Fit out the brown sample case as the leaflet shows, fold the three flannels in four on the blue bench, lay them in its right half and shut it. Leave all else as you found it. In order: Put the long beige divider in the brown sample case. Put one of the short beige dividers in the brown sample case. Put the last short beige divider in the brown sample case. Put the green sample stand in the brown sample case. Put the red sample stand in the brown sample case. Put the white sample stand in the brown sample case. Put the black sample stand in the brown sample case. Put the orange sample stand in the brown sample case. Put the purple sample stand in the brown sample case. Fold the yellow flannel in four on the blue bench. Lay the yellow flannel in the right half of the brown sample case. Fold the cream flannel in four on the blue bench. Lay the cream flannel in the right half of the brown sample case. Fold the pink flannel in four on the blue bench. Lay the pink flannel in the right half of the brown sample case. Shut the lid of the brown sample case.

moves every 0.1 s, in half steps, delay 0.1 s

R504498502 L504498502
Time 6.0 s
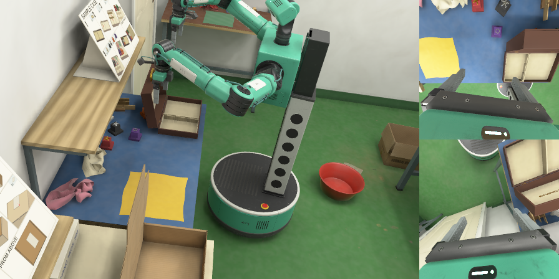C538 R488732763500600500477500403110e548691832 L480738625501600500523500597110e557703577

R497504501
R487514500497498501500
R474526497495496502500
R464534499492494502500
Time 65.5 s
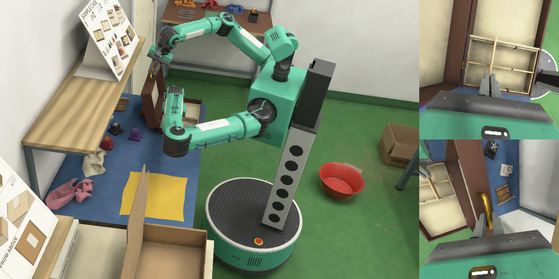C538 R463748692466594502406466505015e548700757 L495795658501594534600500495003e503736547

L502504501
L502504501
L502506501
L502506501
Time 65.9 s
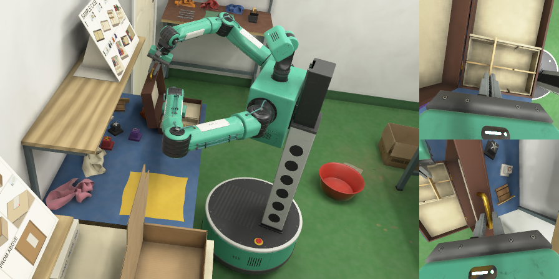C538 R463748692466594502406466505015e548700757 L495796658501594534600500495003e503737547

L502504501
L504504502
L504504502
L502506501
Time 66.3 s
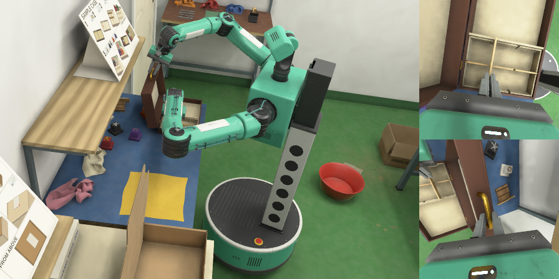C538 R463748692466594502406466505015e548700757 L495798658501594534600500495003e503738548

L502506501
L502504501
L502504501
L502504501
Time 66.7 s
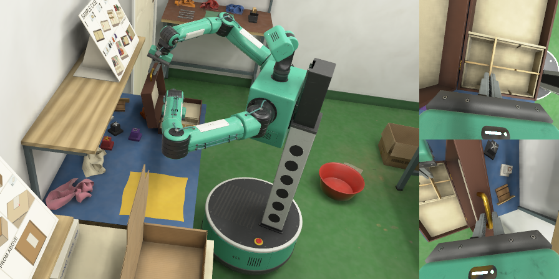C538 R463748692466594502406466505015e548700757 L495799658501594534600500495003e503738548

L503504499
L504504500
L504506502
L502504501
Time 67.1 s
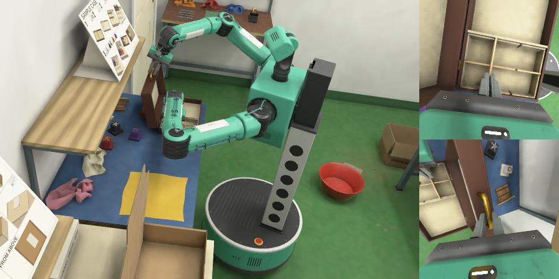C538 R463748692466594502406466505015e548700757 L495801658501594534600501495003e503739548

L502504501
hold
L502502501
L502502501
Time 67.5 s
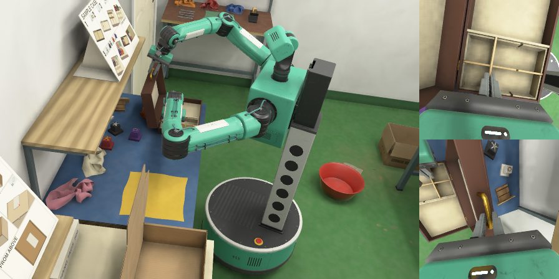C538 R463748692466594502406466505015e548700757 L495802658501594534600500495003e503739548

L502504501
L502504501
L502504501
L502498501
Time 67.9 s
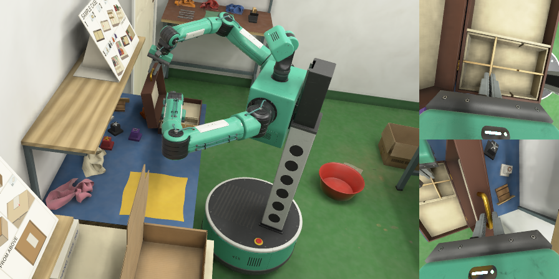C538 R463748692465594502406465505015e548700757 L495802658501594534600501495003e502740548

hold
hold
hold
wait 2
L502498501500500500517
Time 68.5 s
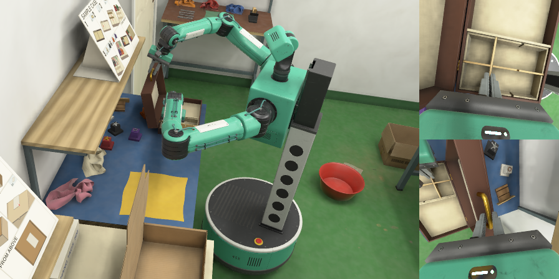C538 R463748692466594502406466505015e548700757 L495802658501594534600500495003e502740548

hold
hold
L504498500
hold
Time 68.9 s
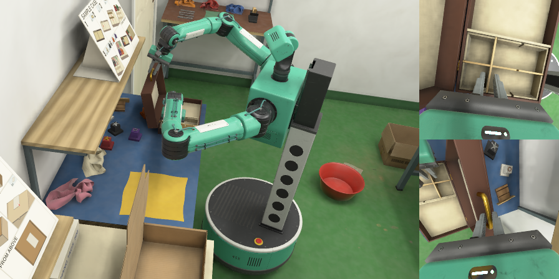C538 R463748692466594502406466505015e548700757 L495802658501594534600500495020e503740548

hold
L502498501
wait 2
L503482499
L505464496
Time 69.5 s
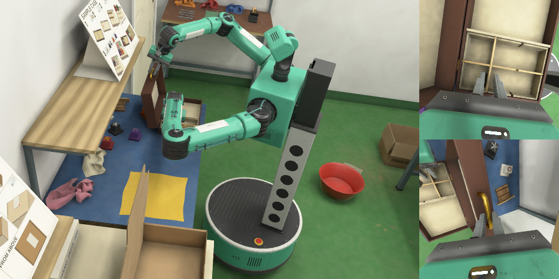C538 R463748692466594502406466505015e548700757 L495802658501594534600500495020e503739547

L504452488500500500500
L506450480498496499500
L506452463498486499500
L507458445496478500500
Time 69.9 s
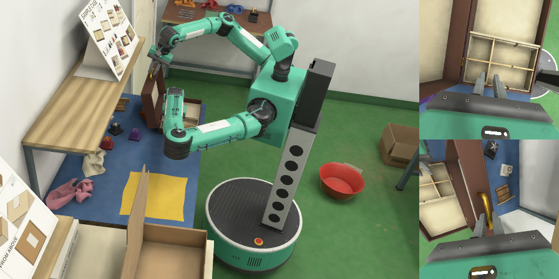C538 R463748692466594502406466505015e548700757 L496792655501594533600500498020e506736543

R504498500 L507464429496472500500
L503470422496472500500
L499476427496472500500
L496480436495472497500
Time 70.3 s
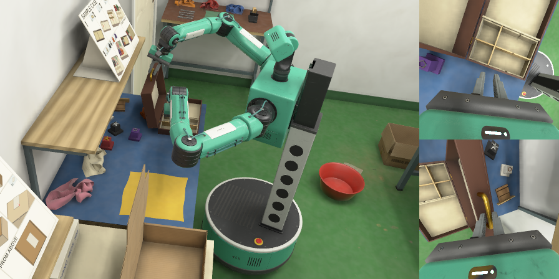C538 R463748692466594502406466505015e548700757 L496786641495595531599500515020e515736533

L488484450496472498500e535498469
R504498502 L479486459496472498500e526496478
R513496500501500503500 L472488462496472500500
R525492500500500504500 L466488466497470501500
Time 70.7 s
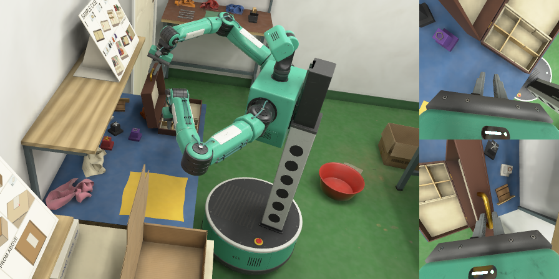C538 R463748692466594502406466505015e548700757 L494782629490596527593499536020e524736525

R539488498499500506500 L463488471498470499500
R550488500500500509500 L461490475498472499500
R558490497501500510500 L461492484498472499500
R564492496501500510500 L461496488498472499500
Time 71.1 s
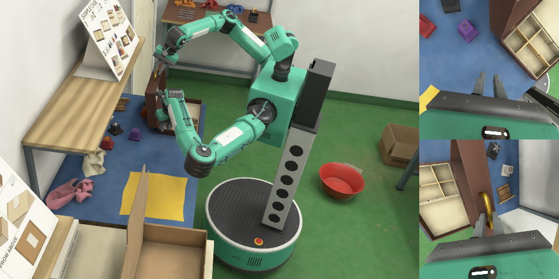C538 R470746692461592502408461505016e552697762 L485780622486596523583499555020e526736523

R566496495501500512500 L461498493500472500500
R567500498501500512500 L458498498504472500500
R567504498501500512500 L453498502509472500500
R565508497501500512500 L450498505509474500500
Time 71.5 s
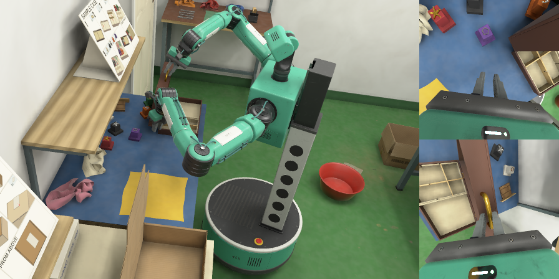C538 R484746691453588503412453505015e558693769 L476780620482596520570498571020e524736525

R565512497500500509500e525486518 L444500506509474500500
R565516497500500509500 L441500509511474501500e482490517
R563520497501500512500 L442502510512474499500e482490517
R561524496501500512500 L442500510510472499500e479496518
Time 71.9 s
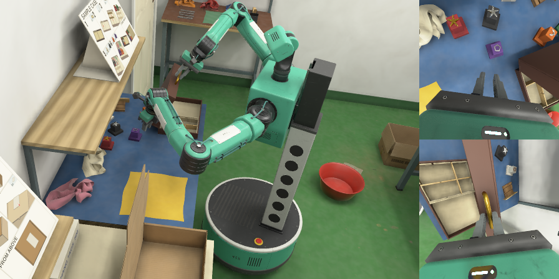C538 R499749690445583503417445505015e565690774 L462781622477594524552491585020e520735528

R558528497501500512500 L444502511509472500500
R556530496501500512500 L448502513509474500500
R553530499501500510500 L455502517506476501500
R544528499500500509500 L461502522504480502500
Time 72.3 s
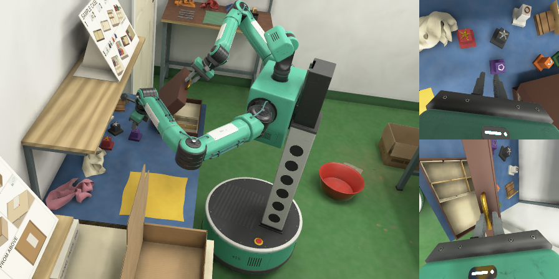C538 R511755689437578503422437505015e566689775 L450782624474593525534485593020e515735533

R535524498501500507500 L468504538501482503500
R525518500500500504500 L473508554499482502500
R513508500 L479510568497482501500
R506502501 L483510577497484501500
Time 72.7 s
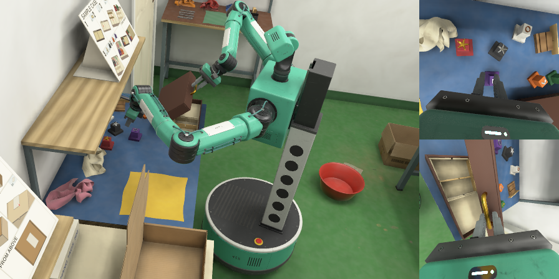C538 R518760689434575503425434504015e565690774 L443784633470593521521485597020e506734543

L488510586497484501500e449490577
L490512590500484500500e451490583
L489510592499482502500e454492589
L489512587497484501500e459494594
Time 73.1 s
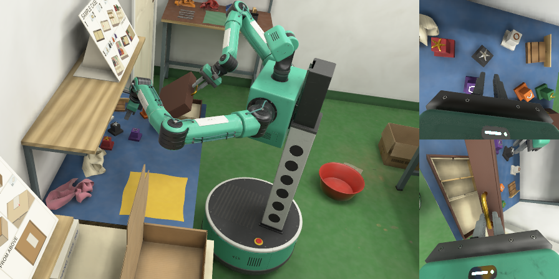C538 R518760689434575503425434505015e565689774 L440786649468593517511486598020e498732556

L488510582497486501500
L486508577497488501500
L485510574496492500500
L485510574496494500500
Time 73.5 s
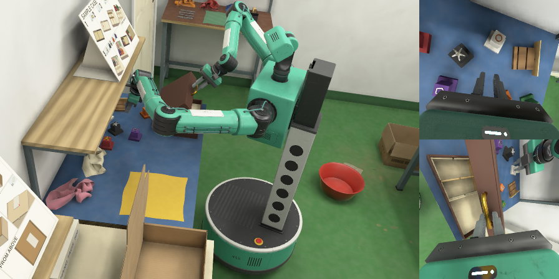C538 R518760689434575503425434504015e565690774 L436789667466593511499488599020e490731575

L486510572495494502500
L486510572495494502500e486500593
L486510572493494501500
L486508572493494501500
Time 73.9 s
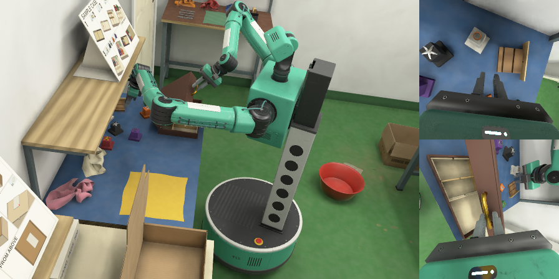C538 R518760689434575503425434505015e565689774 L433792682466594506495492600020e486732593

L486510572496494500500
L486508572496494500500
L488508569495494502500
L490508561495494502500
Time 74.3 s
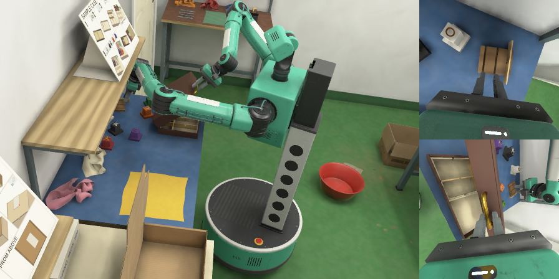C538 R518760689434575503425434505015e565689774 L429795700467594499489498599020e487735619

L492506548497496501500
L494504536497498501500
L499500518499498502500
L502498505
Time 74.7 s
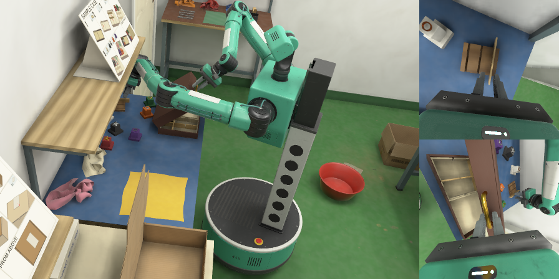C538 R518760689434575503425434505015e565689774 L427796710467594495487500599020e489736630

hold
hold
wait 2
R501498498 L502498496
R499500497 L500498496e501496507
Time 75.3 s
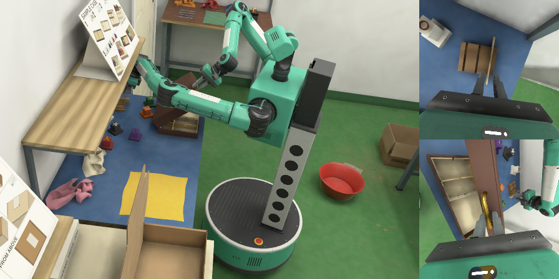C538 R518760689434575503425434505015e565689774 L427796710466594495486500599020e489736630

hold
hold
hold
L501502498
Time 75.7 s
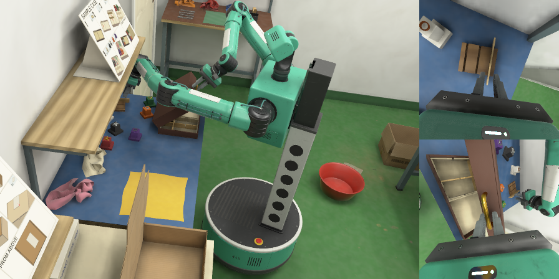C538 R518761689434575503425434505015e565689774 L426796709466594495486500599020e489735630

L498508499
L496514498
L495516497
L495518497
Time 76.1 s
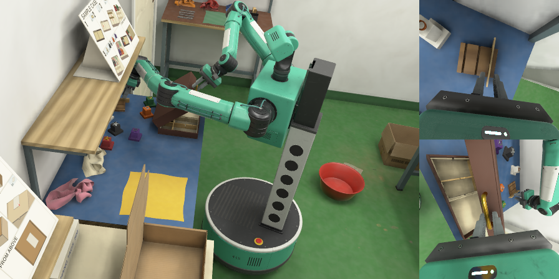C538 R518761689434575503425434505015e565689774 L426799709466594495486500599020e489737630

L495518497
L496514498500500500500
L496510498
hold
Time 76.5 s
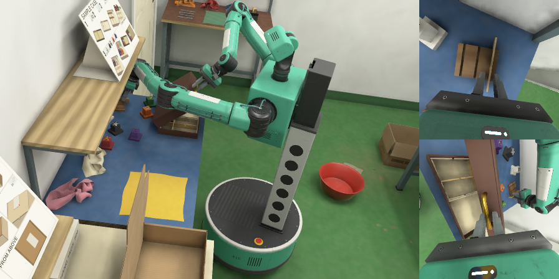C538 R518761689434575503425434505015e565689774 L424803709466594495486500599020e489740631

hold
L503498499
hold
L501498498500500500480
hold
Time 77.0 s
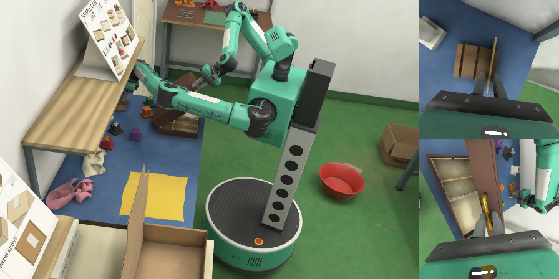C538 R518761689434575503425434505015e565689774 L424803709466594495486500599019e489740632

L503498499
hold
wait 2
R503498499502500501500 L503492499
L503486499
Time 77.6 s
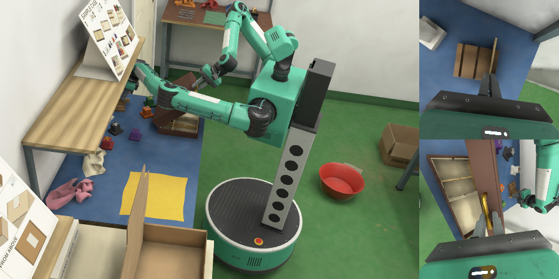C538 R518761689434575503425434504015e565689774 L424803709466594495486500599003e489740632

L501478498
L504474497
L511470497504502502500
L516468495508502502500
